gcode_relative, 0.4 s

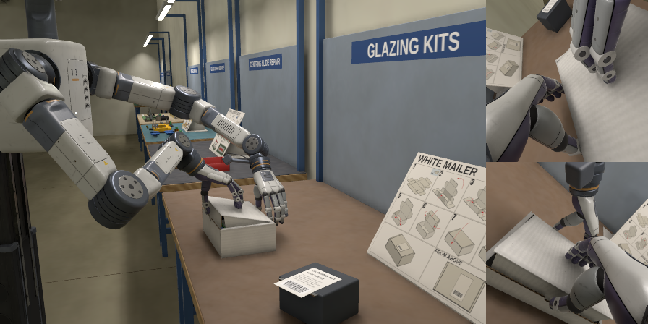R 488 54 109, 11 3 -99, 96 25 11, 71, tips 15 6 125, 20 93 126, 4 92 125, -13 94 122, -28 94 107. L 618 89 61, 0 -1 -100, -31 95 -1, 90, tips 16 4 125, 21 -101 125, 4 -101 125, -12 -101 122, -28 -100 104. Base. Camera 522 -1240 480, 2 98 -18, 100 -3 -3

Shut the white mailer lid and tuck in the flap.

T1 G91 G1 X-7.5 Y-2.1 Z-14.7 A-1.3 B4.1 C0.0 S87.0
T1 M100 (thumb) -0.5 -7.5 -1.1
T1 M100 (index) -0.1 2.9 -0.7
T1 M100 (middle) 0.2 6.5 0.8
T1 M100 (ring) 0.0 2.5 -1.0
T1 M100 (little) -0.2 3.3 -1.8
T2 G91 G1 X0.0 Y0.0 Z0.0 A0.0 B0.0 C0.0 S89.6
